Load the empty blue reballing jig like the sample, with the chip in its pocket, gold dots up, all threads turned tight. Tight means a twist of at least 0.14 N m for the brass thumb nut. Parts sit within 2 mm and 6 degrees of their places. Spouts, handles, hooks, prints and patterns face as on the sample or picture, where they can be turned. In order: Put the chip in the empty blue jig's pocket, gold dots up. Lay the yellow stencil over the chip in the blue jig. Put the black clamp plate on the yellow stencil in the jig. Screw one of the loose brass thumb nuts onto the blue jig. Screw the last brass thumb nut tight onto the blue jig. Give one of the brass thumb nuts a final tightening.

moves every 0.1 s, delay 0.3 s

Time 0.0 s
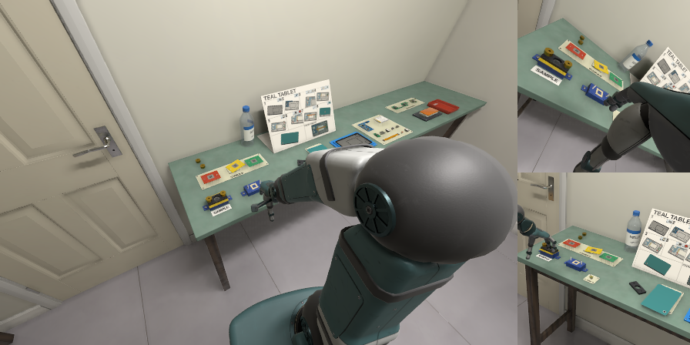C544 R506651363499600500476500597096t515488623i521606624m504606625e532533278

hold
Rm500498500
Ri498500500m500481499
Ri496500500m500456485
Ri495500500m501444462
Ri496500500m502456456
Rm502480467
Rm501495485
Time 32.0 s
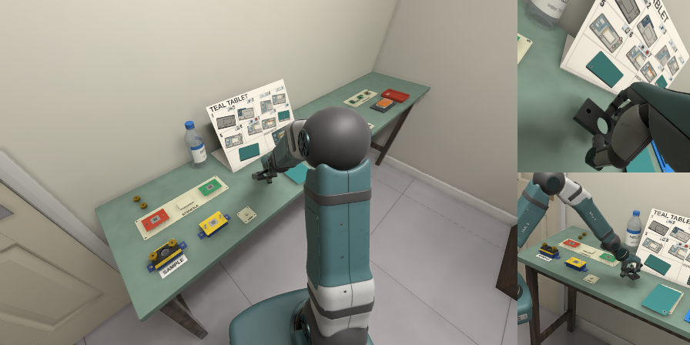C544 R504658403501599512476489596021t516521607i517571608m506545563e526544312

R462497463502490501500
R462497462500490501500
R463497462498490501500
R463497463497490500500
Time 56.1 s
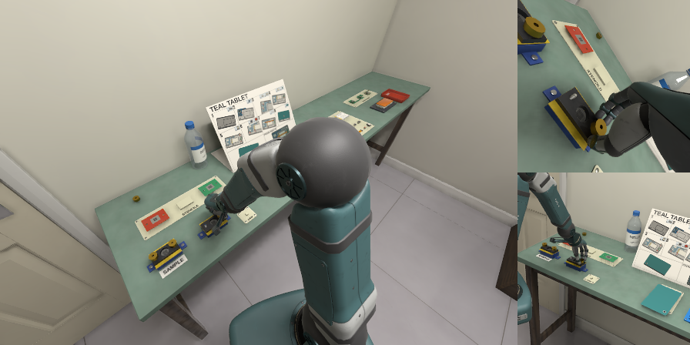C544 R464660359511598518420498560027t515526624i524569625m506568625e516538294

R500500499500500500500
R500500500t500505500i500499500m500496500
hold
Ri501500500m500495500
Rt500499500m500495500
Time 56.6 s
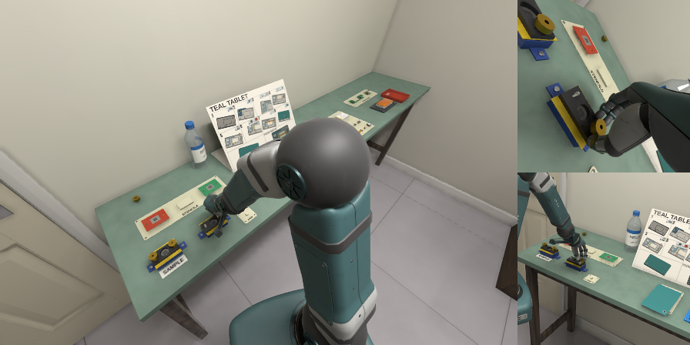C544 R464660359512597519419498558027t515526624i524569626m506568625e516538293

Rt501506498i499496499m500497499
Rt502520493i498489497m500492496
Rt503526491i498487497m500490495
Rt502524492
Rt503525491i498485496m500490496
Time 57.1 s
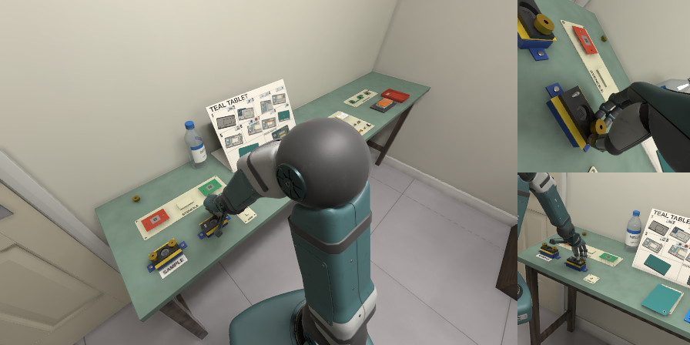C544 R464660359512597519419498558020t515530624i524569625m506563625e516538293

Rt504528489i498484495m499488495
R500500499499501500500t504531487i498482494m499487494
R500500500497505502500t505532486i498481494m499486493
R500499501494509504500
R500499501493512506500
R501499501493513506500
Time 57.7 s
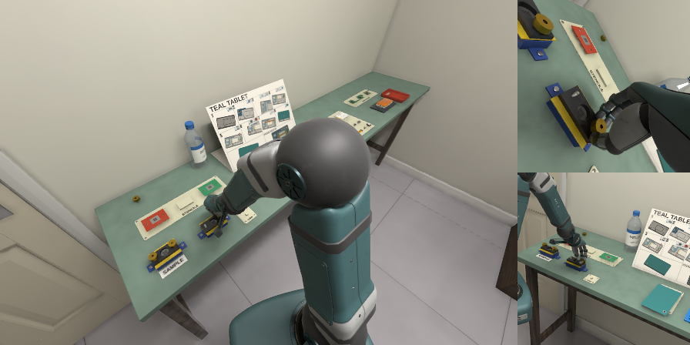C544 R464660359511598517421498561019t514531624i524569626m506562624e516538294

R501499501494513506500
R501499502494513507500
R501499502494513507500
R501500502495513507500t509531486i498488495
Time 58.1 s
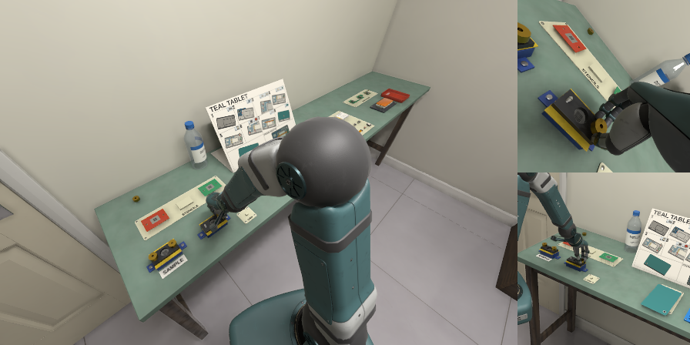C544 R464661359504600506433498574018t511532623i524567626m506563624e516538294

R501500502495513508500
R502499501495513508500
R502500501496513508500t512531486i498489496
R502500502496513508500
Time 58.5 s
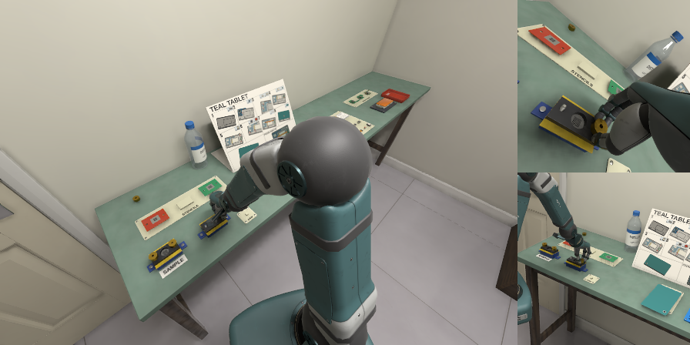C544 R464660359493600498448498586016t510532623i524563624m506563624e516538295

R503500502496513509500
R502500501497512509500
R500499501499507506500
Rt515529487i498486496
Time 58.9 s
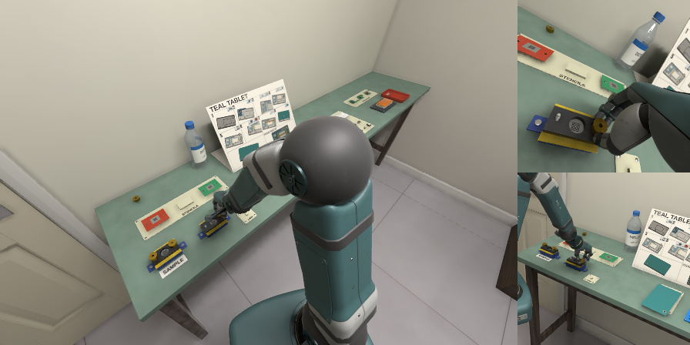C544 R464661359481598494465499594014t510534623i524565624m506562624e517538295

R500499501500501501500
hold
hold
R499499501500500500500t512522491i497489496m500489495
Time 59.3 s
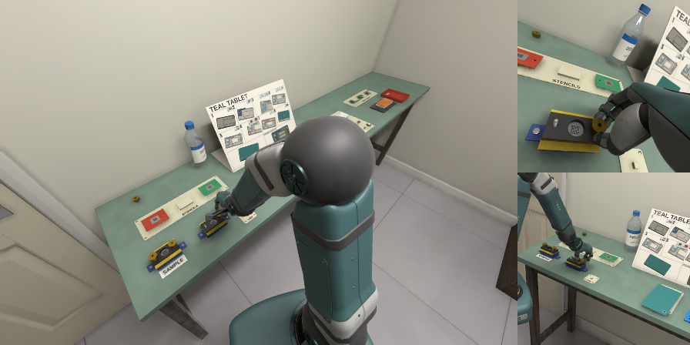C544 R464660359475597494471498596014t510534623i525565625m506562624e517538294

Rt504508498i499496499m500496499
Rt500499500i500501500m500501500
Rt500497500i500503500m500503500
Rt501496500i500506500m500505500
Rt504490501i500509500m500509501
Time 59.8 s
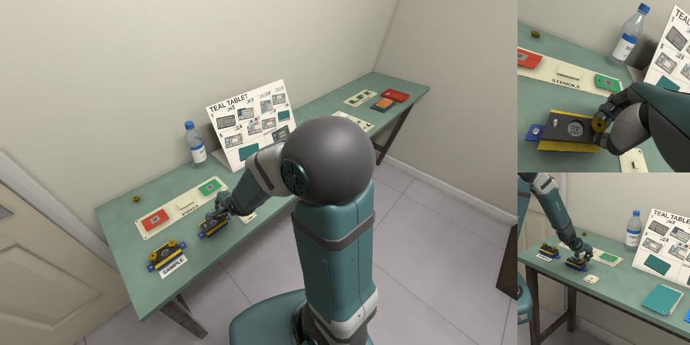C544 R464660359475597494472498596016t509533623i525565625m506563624e517538294

Rt507489501i499504500m500508501
Rt505492501m500504501
Rt503497501
hold
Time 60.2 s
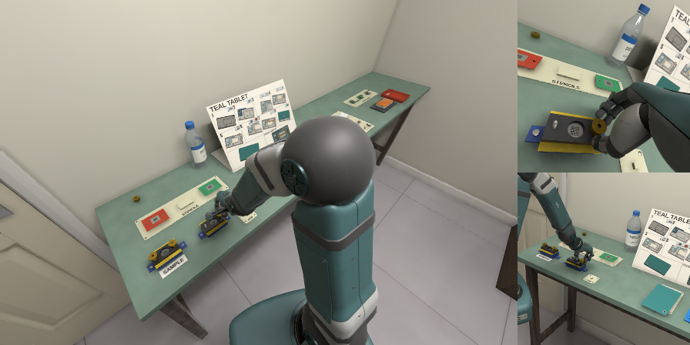C544 R464660359475597494472498596033t512524624i525573625m506571625e517538294

R500497500
R499487500502500502500
R495477501505499503500
R481477504508495504500
R465483508510492505500
